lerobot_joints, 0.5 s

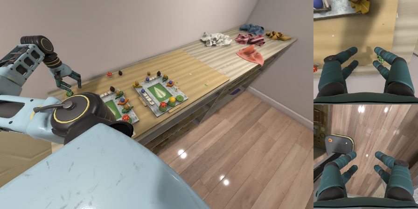R joints 101 105 -89 131 -84 100 -74, 307 -398 970, 0 0 -100, 19 -98 0, 40, tips 18 -28 131, 19 28 131, -19 28 131, -19 -28 131. L joints 94 135 -88 85 88 -94 -67, 68 700 928, 1 -1 -100, -96 28 -2, 36, tips 19 26 131, 19 -26 131, -19 -26 131, -19 26 131. Torso joints 652. Base. Head 46 53. Camera 101 54 1343, 42 43 -80, 72 -69 0
{"right_j1.pos": 100.9, "right_j2.pos": 105.1, "right_j3.pos": -89.0, "right_j4.pos": 131.5, "right_j5.pos": -84.4, "right_j6.pos": 100.3, "right_j7.pos": -73.8, "right_grip.pos": 36, "right_thumb_x.pos": 18.3, "right_thumb_y.pos": -28.0, "right_thumb_z.pos": 131.0, "right_index_x.pos": 18.6, "right_index_y.pos": 28.1, "right_index_z.pos": 130.7, "right_middle_x.pos": -18.6, "right_middle_y.pos": 28.3, "right_middle_z.pos": 131.0, "right_ring_x.pos": -18.6, "right_ring_y.pos": -28.3, "right_ring_z.pos": 131.0, "left_j1.pos": 94.0, "left_j2.pos": 135.3, "left_j3.pos": -88.3, "left_j4.pos": 84.7, "left_j5.pos": 87.7, "left_j6.pos": -94.2, "left_j7.pos": -67.1, "left_grip.pos": 32, "left_thumb_x.pos": 18.9, "left_thumb_y.pos": 26.4, "left_thumb_z.pos": 130.9, "left_index_x.pos": 18.6, "left_index_y.pos": -26.0, "left_index_z.pos": 130.8, "left_middle_x.pos": -18.6, "left_middle_y.pos": -25.9, "left_middle_z.pos": 131.2, "left_ring_x.pos": -18.6, "left_ring_y.pos": 25.9, "left_ring_z.pos": 131.1, "t1.pos": 651.7, "forward.pos": 0.0, "left.pos": 0.0, "turn_left.pos": 0.0, "pan.pos": 46.0, "tilt.pos": 53.2}

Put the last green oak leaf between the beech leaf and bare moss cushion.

{"right_j1.pos": 100.9, "right_j2.pos": 105.1, "right_j3.pos": -89.0, "right_j4.pos": 131.5, "right_j5.pos": -84.5, "right_j6.pos": 100.3, "right_j7.pos": -73.8, "right_grip.pos": 36, "right_thumb_x.pos": 18.3, "right_thumb_y.pos": -27.8, "right_thumb_z.pos": 131.1, "right_index_x.pos": 18.6, "right_index_y.pos": 28.2, "right_index_z.pos": 130.6, "right_middle_x.pos": -18.6, "right_middle_y.pos": 28.4, "right_middle_z.pos": 130.9, "right_ring_x.pos": -18.6, "right_ring_y.pos": -28.4, "right_ring_z.pos": 130.9, "left_j1.pos": 94.2, "left_j2.pos": 130.5, "left_j3.pos": -90.8, "left_j4.pos": 65.4, "left_j5.pos": 86.7, "left_j6.pos": -91.2, "left_j7.pos": -71.1, "left_grip.pos": 32, "left_thumb_x.pos": 18.9, "left_thumb_y.pos": 26.5, "left_thumb_z.pos": 130.9, "left_index_x.pos": 18.6, "left_index_y.pos": -26.1, "left_index_z.pos": 130.7, "left_middle_x.pos": -18.6, "left_middle_y.pos": -26.0, "left_middle_z.pos": 131.1, "left_ring_x.pos": -18.6, "left_ring_y.pos": 26.0, "left_ring_z.pos": 131.0, "t1.pos": 651.7, "forward.pos": 0.1, "left.pos": 0.0, "turn_left.pos": 0.0, "pan.pos": 46.0, "tilt.pos": 53.2}
